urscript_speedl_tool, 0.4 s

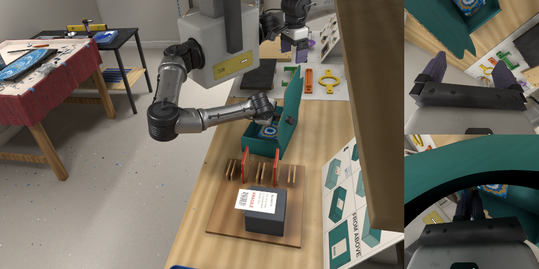R 174 731 1023, 32 70 63, -32 71 -63, 9. L 267 519 1095, 0 100 0, -29 0 96, 94. Base. Camera 1688, -8 61 79, 99 12 0

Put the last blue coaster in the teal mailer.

speedl(in_tool([0.004, 0.040, 0.040, 0.00, 0.01, 0.02]), a=5) # right
rq_move(123) # right
speedl(in_tool([0.000, 0.000, 0.000, 0.00, 0.00, 0.00]), a=5) # left
rq_move(0) # left
set_base([0.000, 0.000, 0.000])
